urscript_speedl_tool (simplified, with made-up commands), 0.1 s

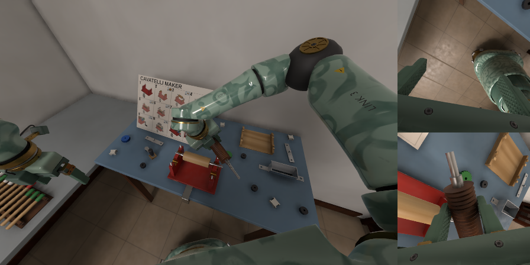R 59 422 322, 46 86 25, 76 -52 39, 41. L -405 393 161, 1 100 1, 100 -1 0, 110. Base. Camera 586, 0 74 67, 100 0 0

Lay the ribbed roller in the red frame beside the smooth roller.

right: speedl(in_tool([0.036, -0.151, -0.087, -0.27, 0.67, -1.05]), a=5)
right: rq_move(184)
left: speedl(in_tool([0.000, 0.000, 0.000, 0.00, 0.00, 0.00]), a=5)
left: rq_move(0)
set_base([0.000, 0.000, 0.00])
